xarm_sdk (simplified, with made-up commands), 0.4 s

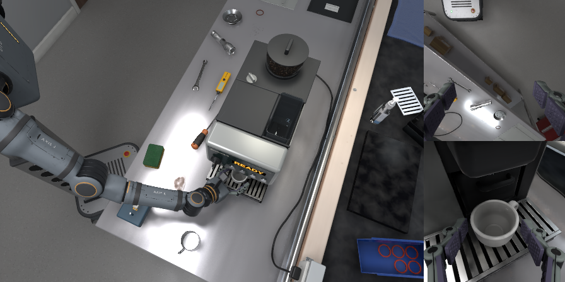R 647 -465 83, 82 27 -50, 31 -95 0, 78. L 402 337 499, 0 0 -100, 0 100 0, 106. Camera 470 -721 1113, 12 38 -92, 93 -36 -2
right.set_servo_cartesian([647.2, -465.3, 83.2, 179.9, -60.0, 18.1])
right.set_gripper_position(628)
left.set_servo_cartesian([402.0, 336.7, 498.8, 180.0, -0.1, 180.0])
left.set_gripper_position(850)

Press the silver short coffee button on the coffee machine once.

right.set_servo_cartesian([599.1, -489.9, 99.7, 179.4, -59.1, 17.8])
left.set_servo_cartesian([402.1, 336.6, 498.8, 180.0, 0.0, 180.0])
